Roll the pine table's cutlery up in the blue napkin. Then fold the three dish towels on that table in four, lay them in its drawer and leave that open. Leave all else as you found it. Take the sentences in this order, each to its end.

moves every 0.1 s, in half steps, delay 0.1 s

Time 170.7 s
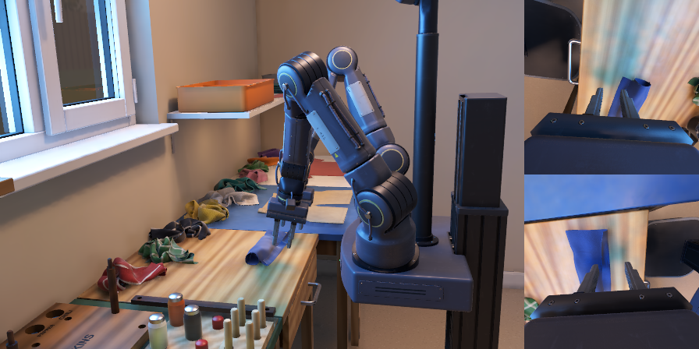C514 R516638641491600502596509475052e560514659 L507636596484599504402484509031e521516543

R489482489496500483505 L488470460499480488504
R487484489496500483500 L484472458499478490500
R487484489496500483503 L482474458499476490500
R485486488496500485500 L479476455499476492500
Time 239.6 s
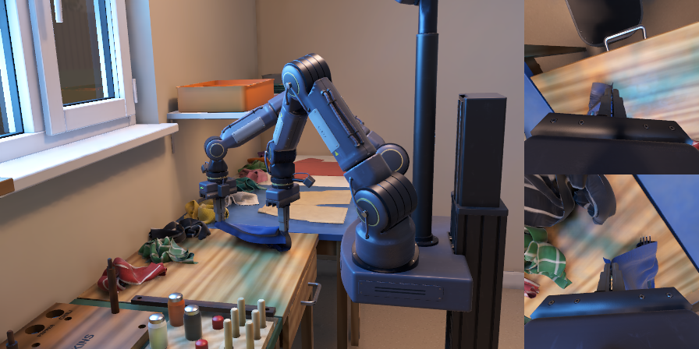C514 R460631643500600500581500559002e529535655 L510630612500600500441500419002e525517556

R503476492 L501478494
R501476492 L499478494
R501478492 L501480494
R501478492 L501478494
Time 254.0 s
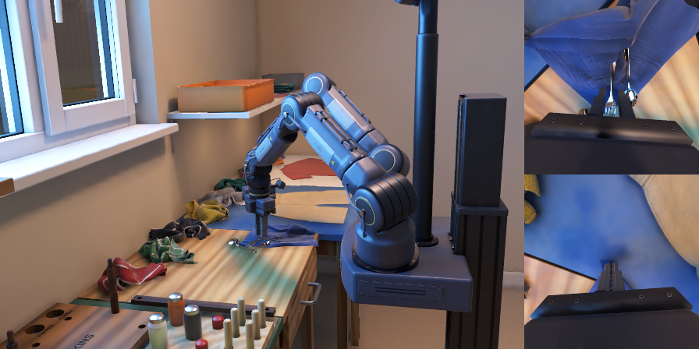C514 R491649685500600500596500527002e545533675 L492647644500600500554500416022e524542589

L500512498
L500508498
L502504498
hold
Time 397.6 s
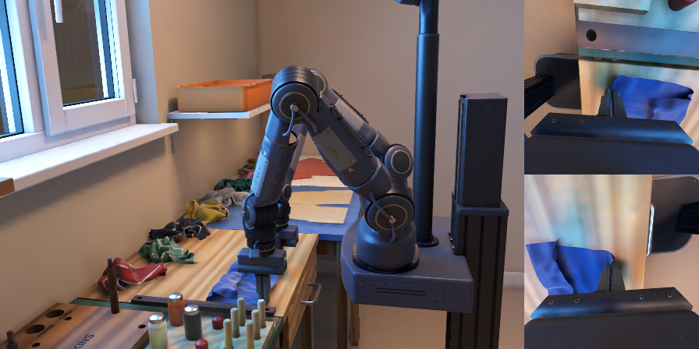C514 R504652584500600500597500475002e530529621 L494652540500600500403500525003e514524509

L502504500
hold
hold
hold
hold
L504502500
hold
L502504500
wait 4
L502502500
hold
hold
R500496502 L500494500
R498486504 L496484502
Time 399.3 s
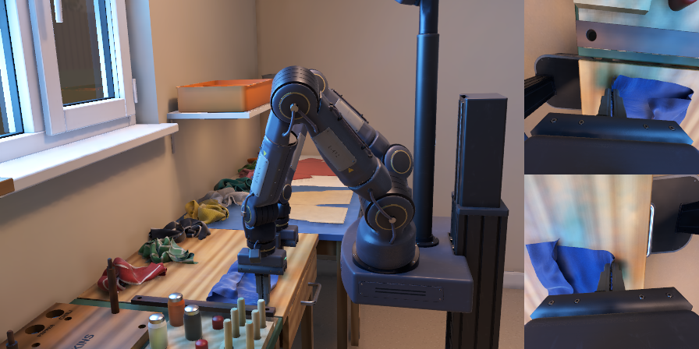C514 R504651584500600500597500475002e530529621 L494651540501600500403501525003e515524509

R491474505 L491472505500498502500
R487464505 L487464507
R483462506 L481462506500500500500
R479464508498500498500 L477464506500500496500
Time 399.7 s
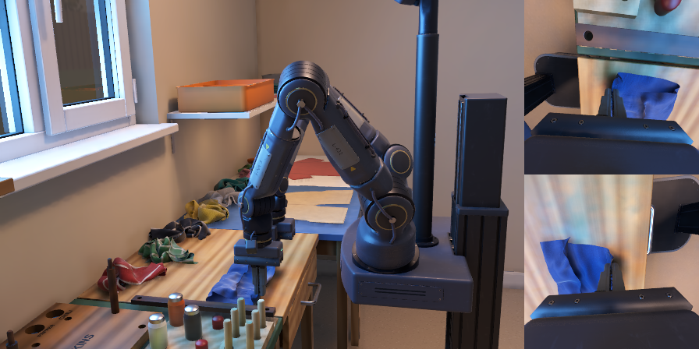C514 R501645585500600500597500475002e532526625 L491644541500600500403500524002e519521507

R477468510499500494500 L475468509499500494500
R473470511497500492500 L473470511497500492500
R470476513497500490500 L471476511497500490500
R466480512497500490500 L468480513497500490500
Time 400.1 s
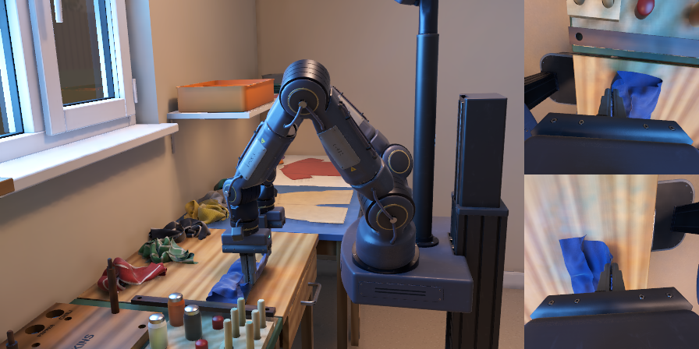C514 R495638587506600498597494475002e531527631 L484638543506600498403506524002e518522507

R464486512497500490500 L466486514497500490500
R464490514497500488500 L464490514497500490500
R464494514497500488500 L462492514497500488500
R462496514497500488500 L462494514497500488500
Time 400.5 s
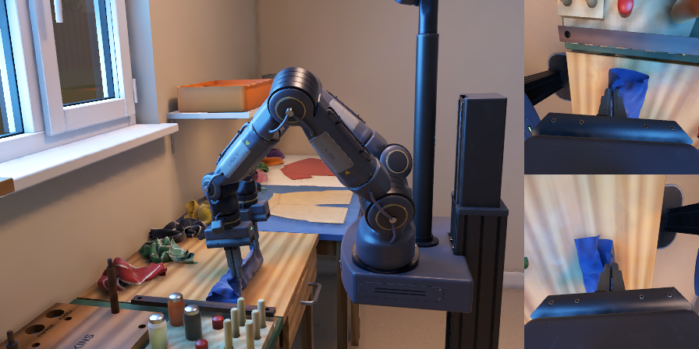C514 R486636590515599496596484476002e526533634 L476636546515599496404516524002e512526509

R462498514497500488500 L462498514497500488500
R464502514495500487500 L462502514495500487500
R464510514495500487500 L464508514495500487500
R466516514498500486500 L466514514496500485500
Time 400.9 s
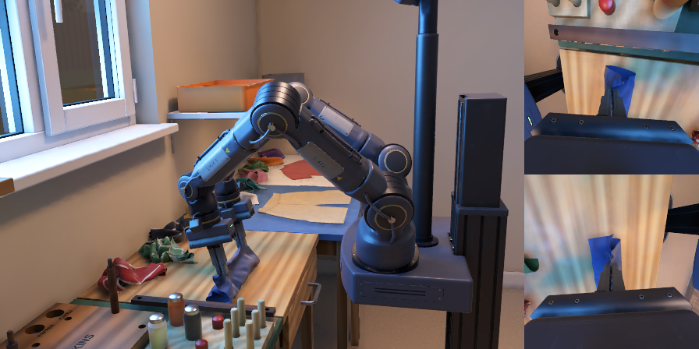C514 R478637593525597493594474476002e520541635 L467636549525597493406526523003e503534513

R468518513498500486500 L468520513498500486500
R468522513496500485500 L469522511498500486500
R470526513496500485500 L471524511495500487500
R473526511497500488500 L473528511495500487500
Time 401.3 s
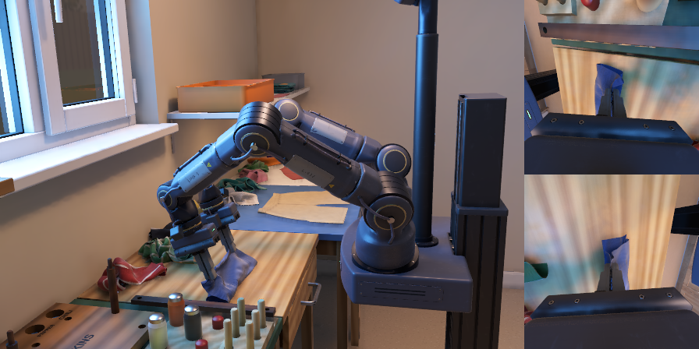C514 R470642596536593491590463477002e513554633 L460641551536593491410537523003e494544519

R481522508499500492500 L481524508497500490500
R489516505499500494500 L489516505499500494500
R496508504 L496506504
L500502502
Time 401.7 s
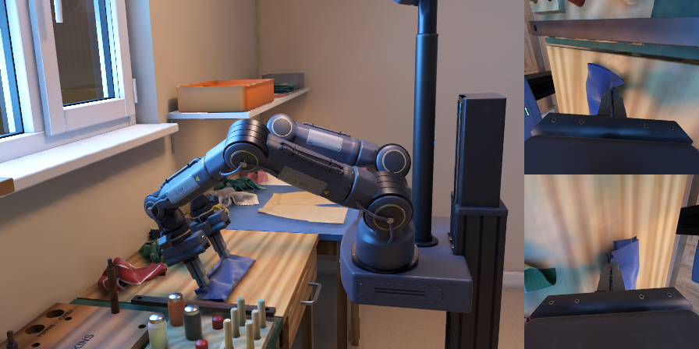C514 R467646597541591490588458478002e510562632 L457645552541591490412542522002e490551522

R504498500500500500500
hold
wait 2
R500500502
R498500502500500498500 L498498502500500498500
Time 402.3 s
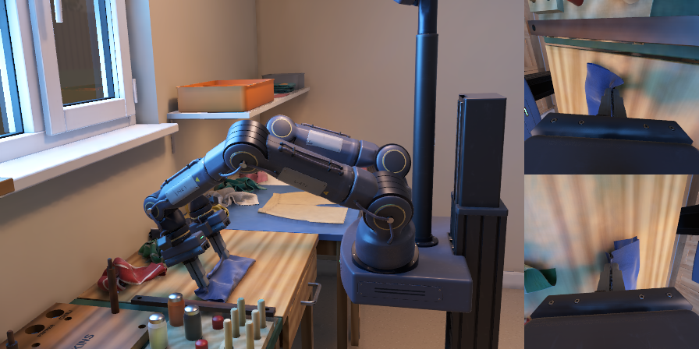C514 R467646597541591490588458478002e510562631 L457646552541591490412542522002e490551522

R496500504498500498500 L494498503
R494500503498500498500 L494500503498500498500
R494500503498500498500 L494500503498500498500
R494502503498500496500 L494502503498500496500
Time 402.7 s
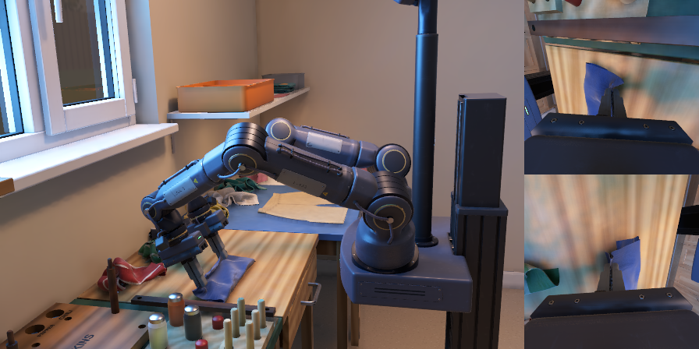C514 R465646597543590489587456478002e509566631 L455646553542590489413544522003e488554524

R494504503 L492504503
R494504503500500498500 L494504503500500498500
R496504504 L496504504500500498500
R496506504500500498500 L496506504
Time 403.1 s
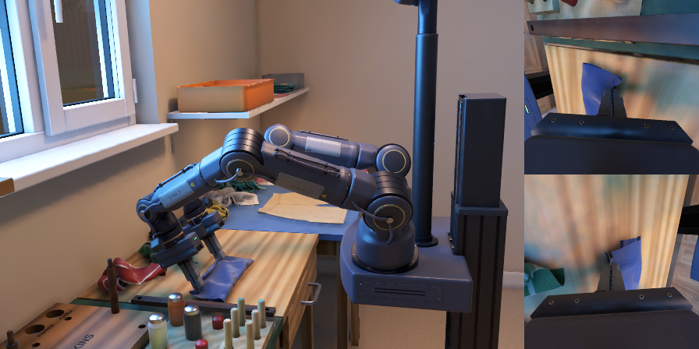C514 R463647598545589489586454478002e508570629 L453647553544589489414546522003e487557525

R498508504 L496508504498500498500
R498508504 L496508504
R498506504 L498506502
R502506502 L500504502
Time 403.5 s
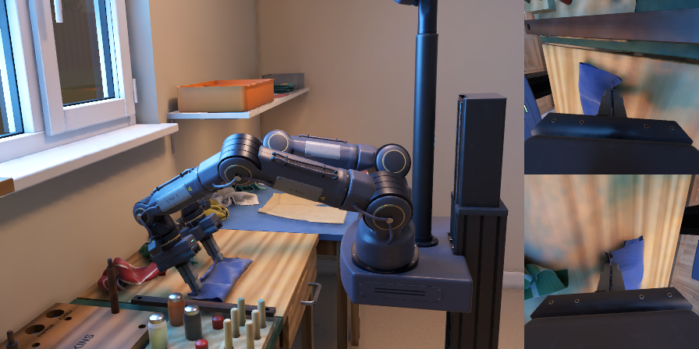C514 R462649598545588489586453478002e507573628 L452649554546588488414547521003e486560527

hold
hold
hold
R500498500498500500513 L502498500500500500512
R500496502
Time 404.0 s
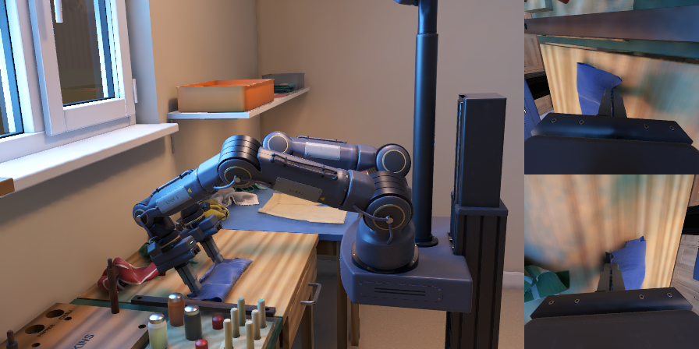C514 R462649599545588489586453478002e507574628 L452649554546588488414547521003e486560527

hold
L502496502
hold
hold
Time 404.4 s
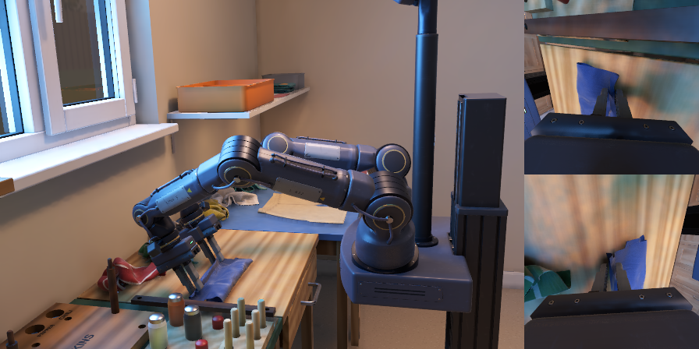C514 R462649599546588488586453478015e507574628 L451649554546588488414547521015e486560527

hold
hold
hold
R498488502502500502500 L498490502502502502500
R494478503502500504506 L492478501502502504506
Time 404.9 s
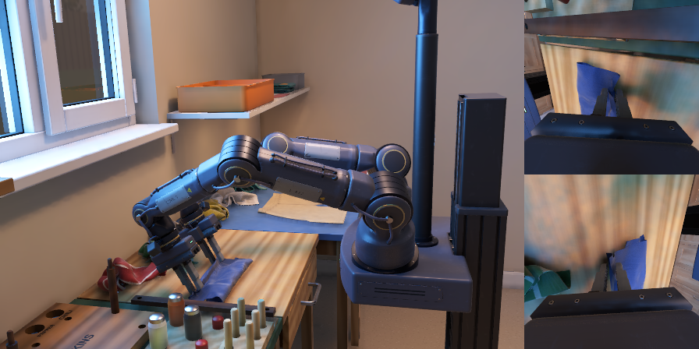C514 R461648599545588488586453478015e507574628 L451648554545588489414547522015e486560527

R494466503503500510500 L490466501503500510500
R497460506504500517516 L494460497504500517516
R510462505506498521500 L503462490506500523500
R519470506508500523512 L512470485505500525511
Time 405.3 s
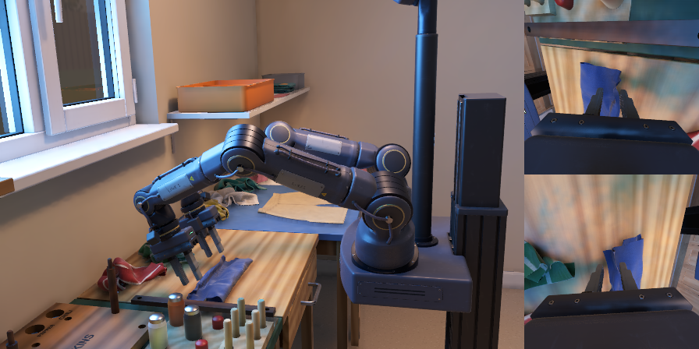C514 R461641600535593492590464477031e510561631 L450641553535593491410536524031e490550523

R528478505505500525500 L518478482505500525500
R532482505505500525510 L520484480507500525510
R536490506505500525500 L526492481508500523500
R540498504505500525508 L531498477506500523507
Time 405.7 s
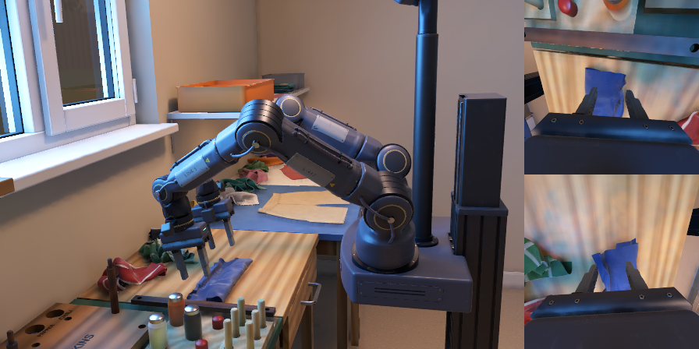C514 R467638601517598496595482476051e519544636 L454638549517598496405517525051e499538515

R546506501506500523500 L537506476506500523500
R546512501506500519503 L541512474506500521504
R538512500504500515500 L535512478504500515500
R528510499503500510500 L526508485501500510500
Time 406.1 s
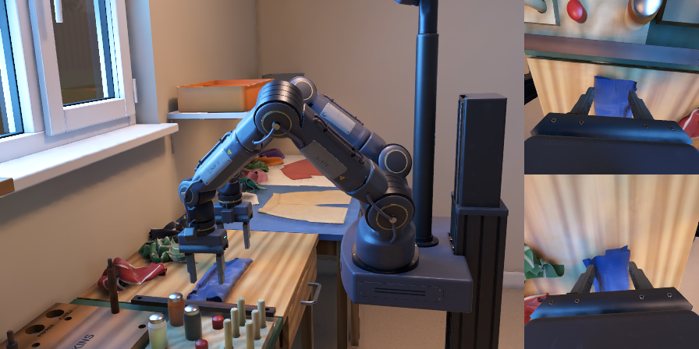C514 R476640600502600500597498476062e526533636 L462640544502600500403502525062e508530509

R516506502 L513504495
hold
hold
L502498500
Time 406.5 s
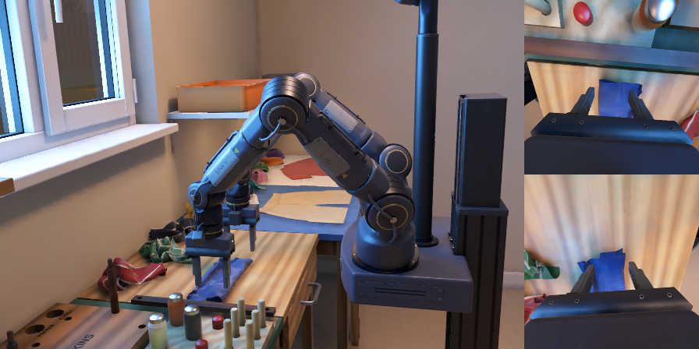C514 R478641601500600501597500476062e527532635 L463641543500600500403500525062e509529508

hold
R502504500 L502504500
R502512500498500500503 L502512500
R504522502 L504522498
R506528503 L504528498502498500500
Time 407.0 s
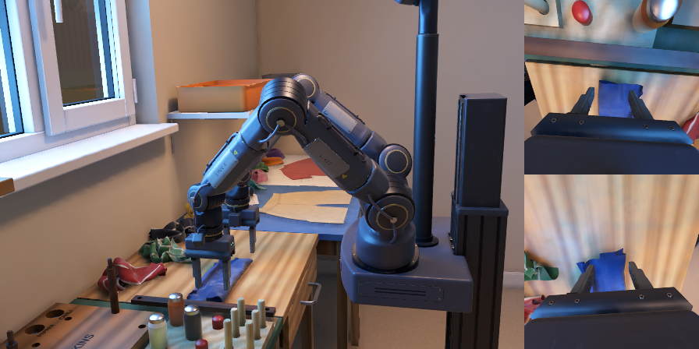C514 R478644601501600500597499476065e526533635 L463644543500600500403500525062e508530509

R504528502 L504528498
R504528502500500502500 L504526498
R504524502 L504522500
R502514502 L502516500
